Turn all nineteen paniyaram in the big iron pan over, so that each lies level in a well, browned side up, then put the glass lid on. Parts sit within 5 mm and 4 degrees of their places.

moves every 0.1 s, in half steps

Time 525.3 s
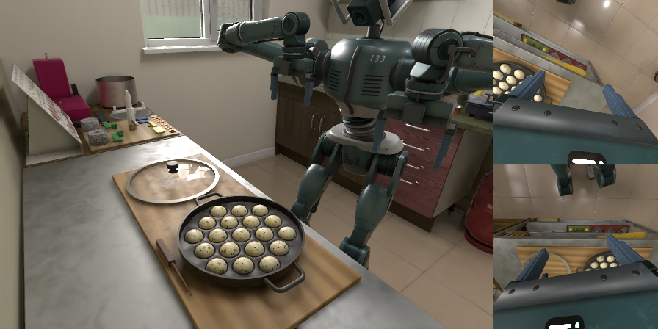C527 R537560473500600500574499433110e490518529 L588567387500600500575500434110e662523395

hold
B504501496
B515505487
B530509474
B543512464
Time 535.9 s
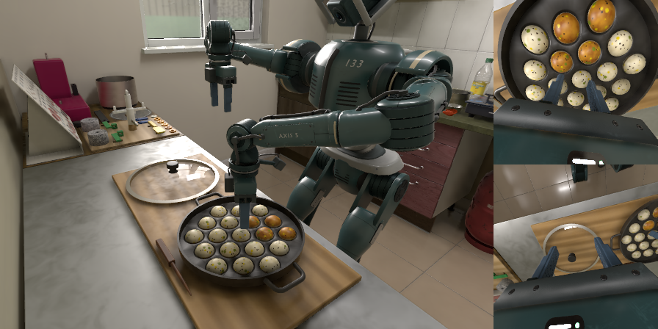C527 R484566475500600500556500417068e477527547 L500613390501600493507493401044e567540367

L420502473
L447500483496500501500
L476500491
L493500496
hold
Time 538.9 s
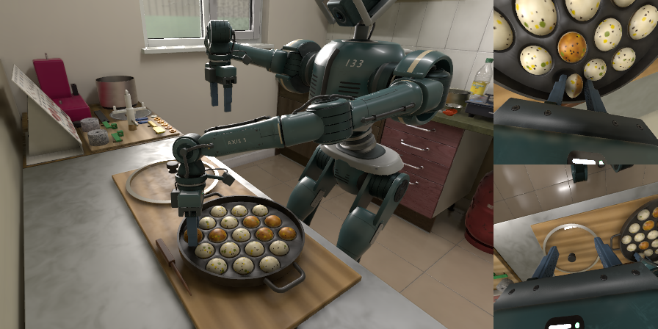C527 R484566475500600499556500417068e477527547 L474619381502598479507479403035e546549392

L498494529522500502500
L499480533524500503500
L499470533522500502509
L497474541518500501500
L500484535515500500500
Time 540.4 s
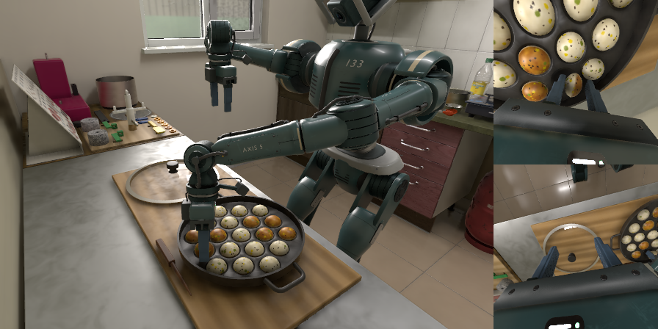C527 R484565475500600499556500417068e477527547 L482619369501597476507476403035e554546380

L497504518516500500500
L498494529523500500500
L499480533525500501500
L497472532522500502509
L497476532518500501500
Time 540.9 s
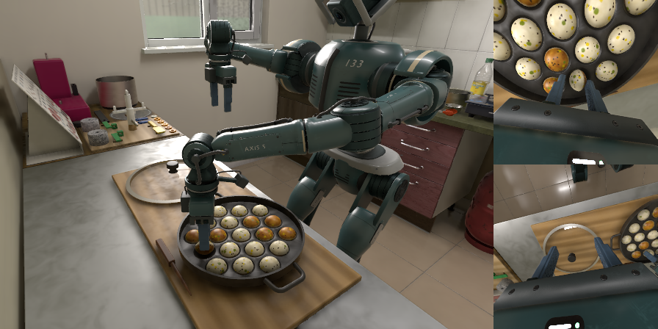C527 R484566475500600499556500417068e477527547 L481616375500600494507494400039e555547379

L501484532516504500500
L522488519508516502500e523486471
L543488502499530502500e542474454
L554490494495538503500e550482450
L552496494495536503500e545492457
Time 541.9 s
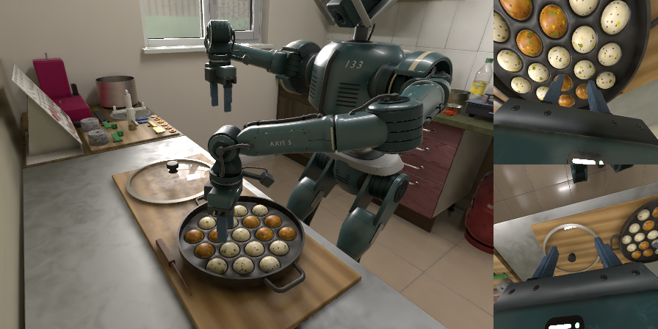C527 R484566475500600499556499417068e477528547 L493612379498600498478498403044e566542367

L521496498498514499500
L538492496496526501500
L545494496495532503500
L547500497497532503500
L547502497498532501500
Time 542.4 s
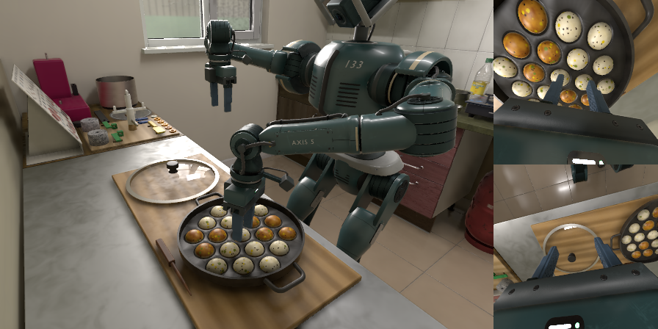C527 R484566475500600499556499417068e477528547 L504611378495600496454494412044e575540361

L547502495496532501500
L545500496496532501500
L545500496495534503500e540490482
L547502497495534503500
L549504495496532501500
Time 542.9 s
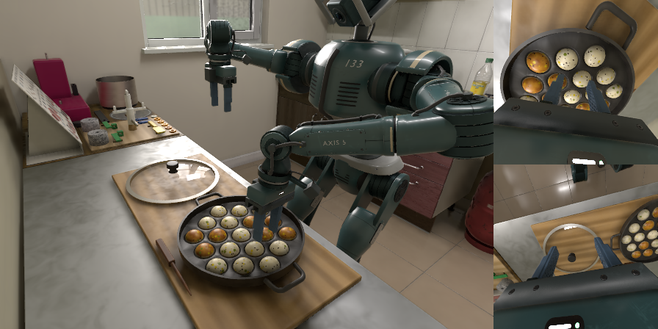C527 R484566475500600499556499417068e477527547 L517612377491599493428489431044e588538355

L554508494496532501500
L554514494495530503500
L524524494490518514500
L488532492483506522497
L472524490489500516500
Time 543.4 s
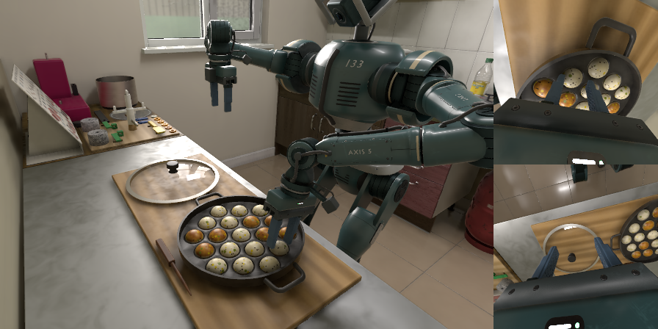C527 R484566475500600499556499417068e477527547 L522617375479597486419475446041e598541352

L475514487499500504497
L486510492503500497500
L500510500504500493497
L516504511508500486500
L524494517514500481500
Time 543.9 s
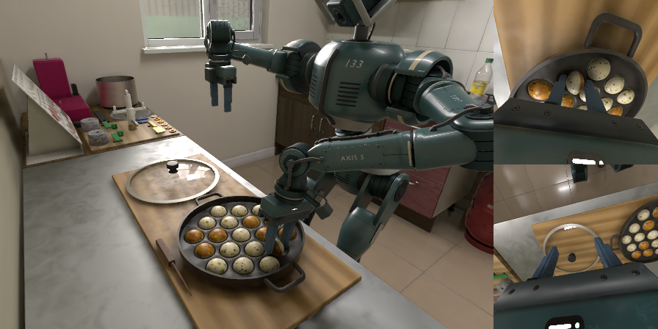C527 R484566475500600499556500417068e477527547 L522619375487599491418484445035e595542353

L526480518514500481500e498484499
L528470518511500482508e498480499
Re500500500 L533474522511500484500e504484499
L531484517508500488500
L497492481501500498500
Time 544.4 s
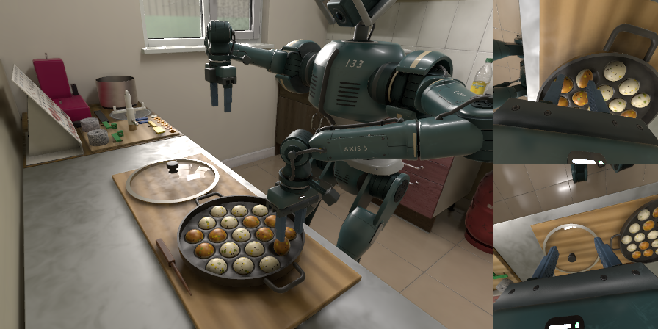C527 R484566475500600499556500417068e477527547 L529613379500600500417500445043e596539353

L459492441493500510500
L442498417490500514500
L442506417489500518500
L460520449485498523500
L477528485482500526497
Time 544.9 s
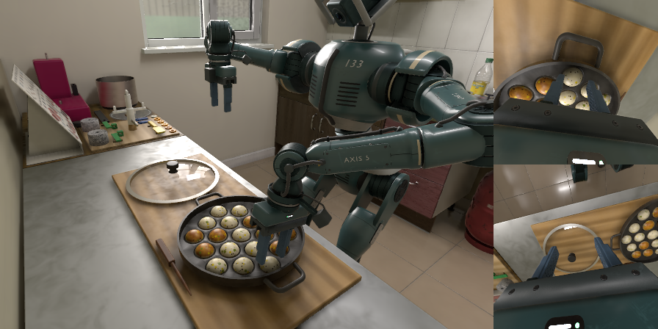C527 R484566475500600499556500417068e477527547 L517616362484598489419480445043e595541353

L483524495489500518500e500506500
L480514490
L486510492501500498497
L499512502504500493500
L516504511510500486497
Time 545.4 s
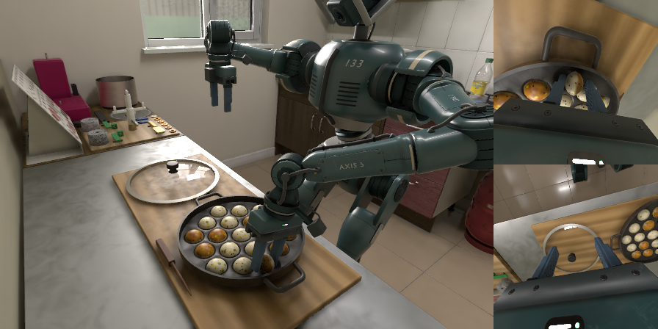C527 R484566475500600499556500417068e477527547 L514619361482598488419479445034e594542354

L524494517514500481500
L528480518514500479500
L526470518512500480509
L530474519511500484500
L525486524507500490500
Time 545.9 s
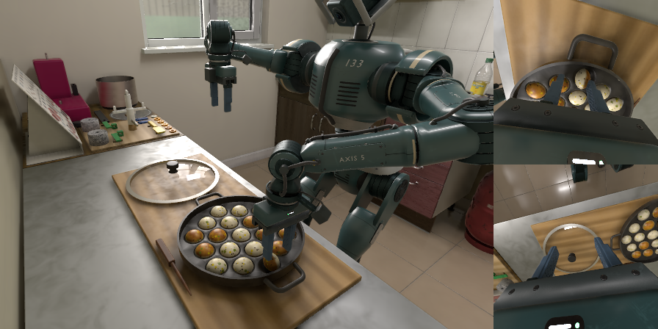C527 R484566475500600499556500417068e477527547 L522614367499600499417499444043e593540354

L483494532496500505500
L439496541486500519500e461494512
L435498538489500518500e456494515
L453498526
L476500512
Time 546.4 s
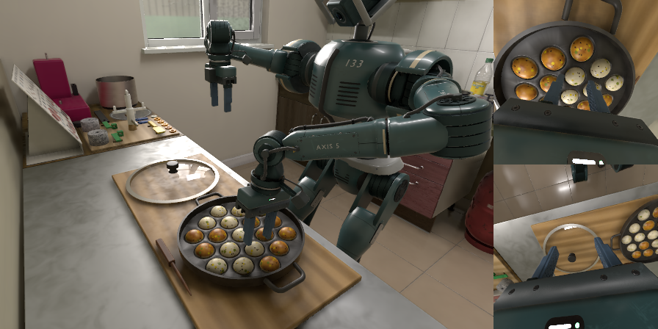C527 R484566475500600499556500417068e477527547 L510613375489599493418487444043e585539356

hold
hold
hold
L495518495490500514500
L488532490483500524497
L483526487489500516500
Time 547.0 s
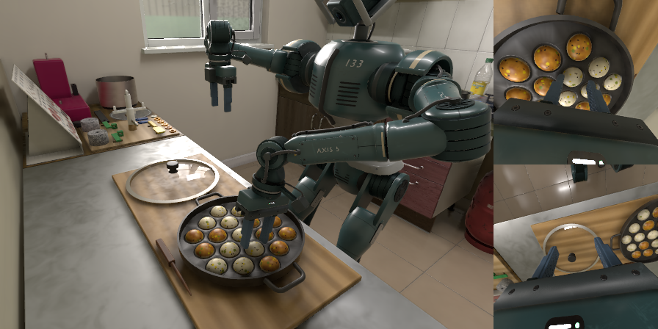C527 R484566475500600499556500417068e477527547 L508617374481597486420476446040e586541356

L479514486497500503497
L486512492503500497500
L499510502506500493497
L514502510510502488500
L524496517512502480500
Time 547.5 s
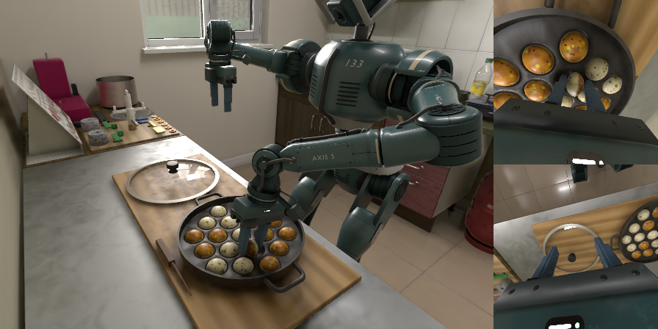C527 R484566475500600499556500417068e477527547 L507620373484598490419481445035e583543357

L528482518512500479500
L528470518512500480509
L529474516511500484500
L523484521510500488500e498488499
L490492537503500497500e476492510
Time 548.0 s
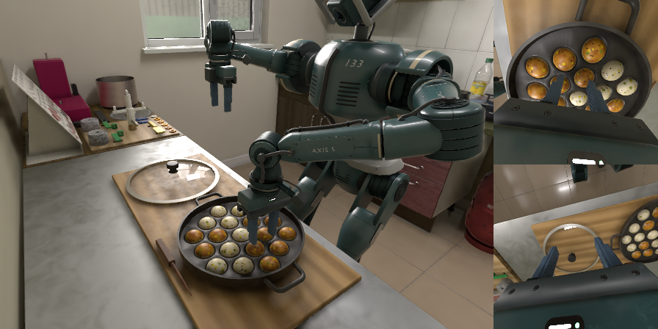C527 R484565475500600499556500417068e477527547 L514614379500600500417500444044e583540357

L452494553496500505500e452496524
L435494561493500510500e439496533
L433496562493500510500
L429502567493500510500
L431508568492500512500
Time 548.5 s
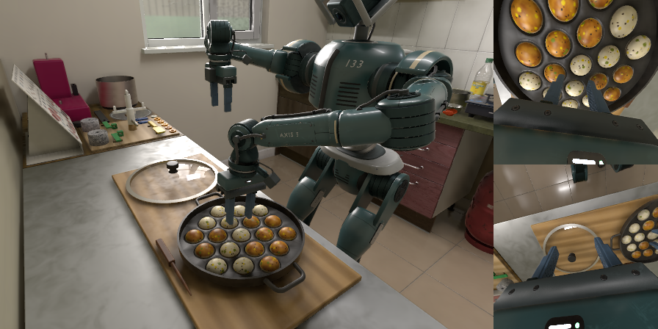C527 R484565475500600500556500417068e477527547 L498613395493600495417491445044e567540367

L455518533486500521500
L485528494482500526497
L491524479491500518500
L485516481499500504496
L486512490501500496500
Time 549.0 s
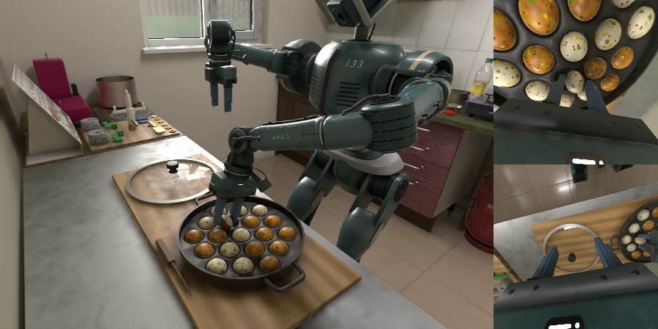C527 R484566475500600499556500417068e477527547 L490619396479597485420474446039e564543369

L500510500504500493497e495500505
L516504511510500486500
L524494517514500481497
L528478518514500481500
L529470516512500480511
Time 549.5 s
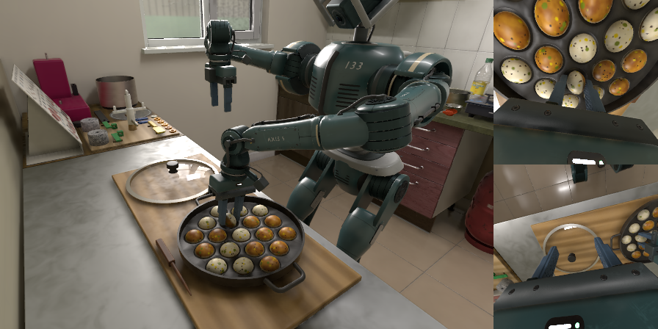C527 R484566475500600499556499417068e477528547 L494618399491599495417490445033e563543370

L528474518511500482500
L523486523508500488500
L483494532496500505500
L440498543486500521500e458488538
L435498538487500517500
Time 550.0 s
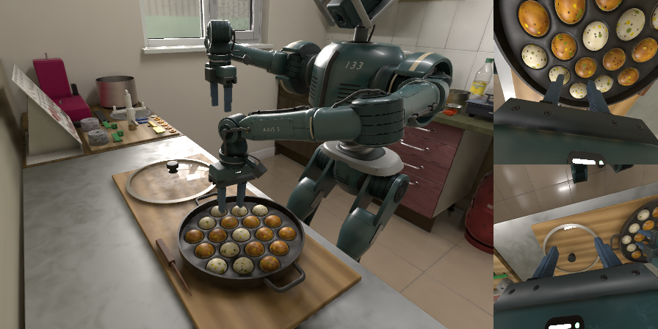C527 R484565475500600500556500417068e477528547 L494614406495600497417494444044e559541374

L453498526496500507500
L476500512
hold
hold
hold
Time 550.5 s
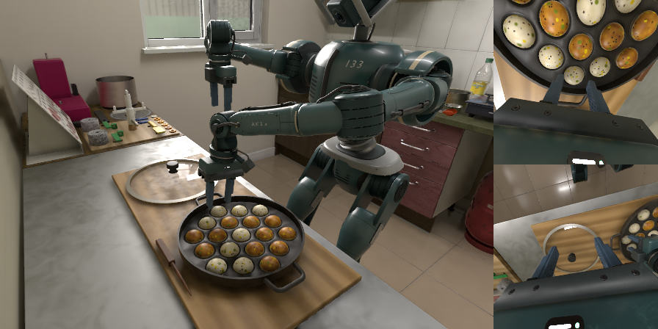C527 R484566475500600499556500417068e477527547 L486614410490599493418487445044e555541379

L495516496490500514500
L490530493483500524497
L482524489489500518500
L479514486499500504497
L488512490503500497500
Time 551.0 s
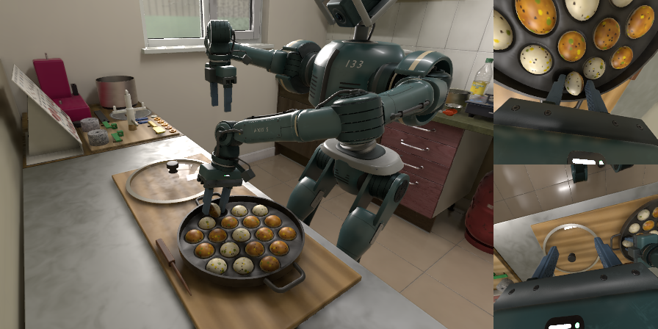C527 R484566475500600499556500417068e477527547 L482619408479597486420475446038e555543379

L500510500504500493497
L514502510508500486500
L524494517514500481500
L528480518514500481500
L528470518511500482509
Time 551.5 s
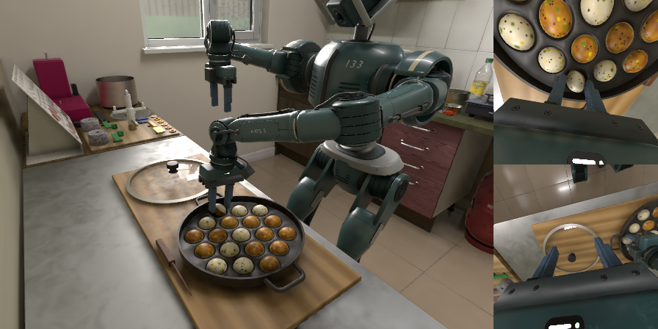C527 R484566475500600499556500417068e477527547 L487617411493600495417492444035e554544379

L531474521511500484500
L531484517508500486500e503492497
L499490481501500498500e504492495
L461494441493500510500e505492495
L442500417492500514500
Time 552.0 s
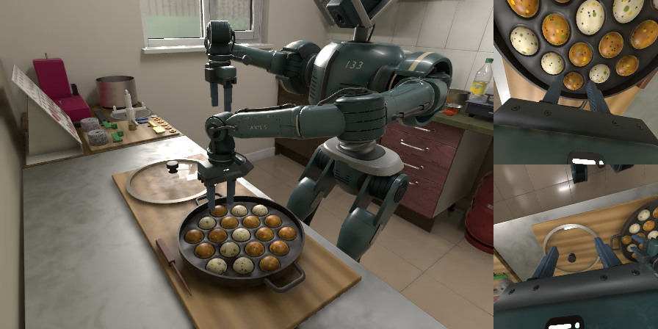C527 R484566475500600499556500417068e477528547 L486613405495600497417494444044e555542378

L441502415489500518500
L458520449483500522500
L475530485482500526497
L482526497489500518500
L482514491496500505497e493506509
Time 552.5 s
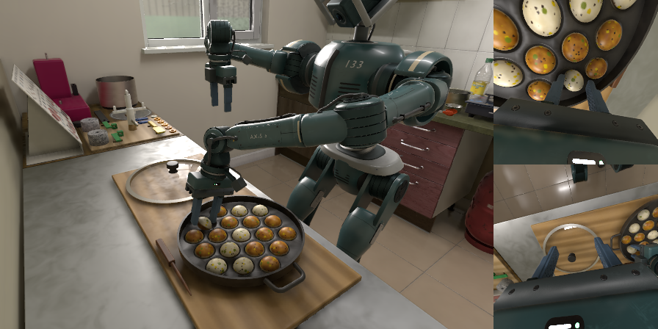C527 R484566475500600499556500417068e477528547 L477618396479597485420474446038e556544377

L488510492502500499500e488506511
L498510499506500493497e493506509
L514504510510500486500
L526494518512500480500
L529482521512500480500
